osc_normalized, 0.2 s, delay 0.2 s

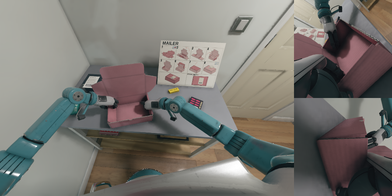R 519 -99 24, 69 5 -73, 5 99 11, 4, tips 12 37 122, 20 55 123, 5 58 123. L 519 128 50, 27 3 -96, -11 99 0, 18, tips 15 -31 123, 21 -63 124, 4 -64 124. Base. Camera 130 -14 581, 61 -12 -78, -19 -98 0

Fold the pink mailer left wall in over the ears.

[0.000, 0.000, 0.000, 0.000, 0.000, 0.000, 1.00, 0.000, 0.000, 0.000, 0.000, 0.000, 0.000, 0.000, 0.000, 0.000, 0.003, 0.019, -0.023, -0.089, -0.201, -0.027, 1.00, 0.001, -0.017, -0.007, -0.005, 0.018, -0.006, 0.000, 0.013, -0.001, 0.000, 0.000, 0.000]
